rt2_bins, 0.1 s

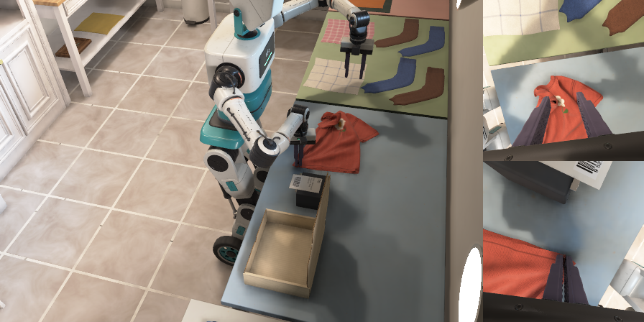R 313 -157 28, 0 0 -100, -96 -27 0, 4. L 462 218 233, 0 0 -100, 100 2 0, 49. Base. Camera 642 -1583 1452, -27 67 -69, 95 32 -7

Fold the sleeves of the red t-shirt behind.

0 127 128 130 128 128 128 248 128 128 128 128 128 128 157 128 128 128
